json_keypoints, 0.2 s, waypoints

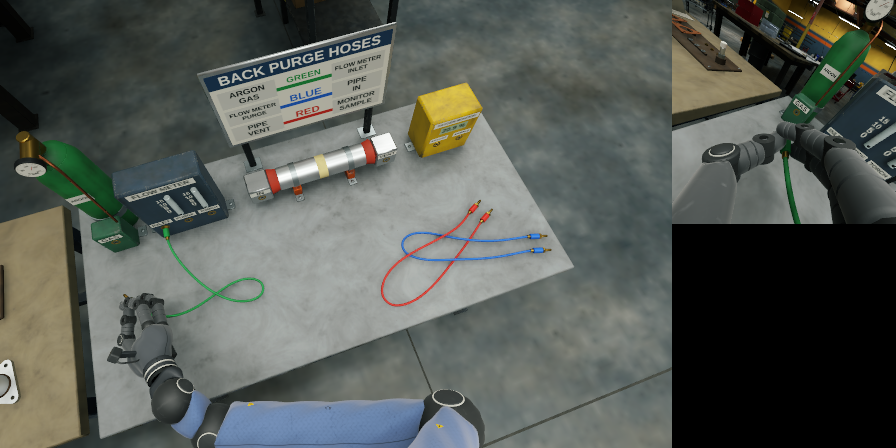R 679 -84 123, 91 23 -35, 38 -82 42, 0, tips 0 -9 174, 15 0 174, -15 17 178. Base. Camera 326 -429 992, 35 -17 -92, -45 -89 -1
{"arm": {"points": [569.7, -112.0, 165.4, 674.8, -75.8, 119.2, 682.3, -92.3, 127.6], "thumb": [0.0, -8.6, 173.9], "index": [15.2, -0.3, 174.0], "middle": [-15.2, 17.1, 178.0]}, "base": [0.0, 0.0, 0.000]}

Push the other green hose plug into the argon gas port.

{"arm": {"points": [583.2, -86.3, 162.0, 693.1, -68.2, 116.2, 697.8, -85.6, 124.8], "thumb": [0.0, 15.0, 160.9], "index": [15.2, -13.3, 166.9], "middle": [-15.2, -10.0, 165.0]}}
